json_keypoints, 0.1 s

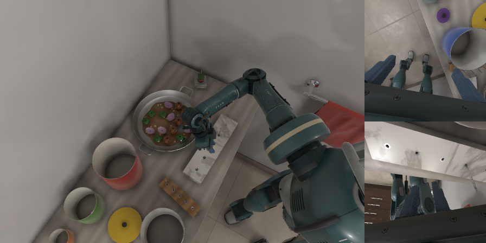R 198 -380 118, -31 33 -89, -53 -84 -13, 26. L 480 -11 303, 0 0 -100, 0 -100 0, 110. Base. Camera 474 -89 1083, -20 -41 -89, -91 42 1
{"right": {"points": [235.1, -419.9, 224.8, 210.6, -360.4, 120.9, 186.1, -399.2, 114.8]}, "left": {"points": [480.5, -11.6, 422.5, 480.5, -76.5, 302.5, 480.3, 53.5, 302.6]}, "base": [0.0, 0.0, 0.000]}

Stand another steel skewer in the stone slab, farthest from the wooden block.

{"right": {"points": [256.5, -402.4, 220.5, 237.2, -337.7, 118.5, 210.1, -374.5, 110.9]}, "left": {"points": [480.5, -11.5, 422.4, 480.5, -76.5, 302.4, 480.3, 53.5, 302.4]}, "base": [0.1, 0.3, 0.000]}
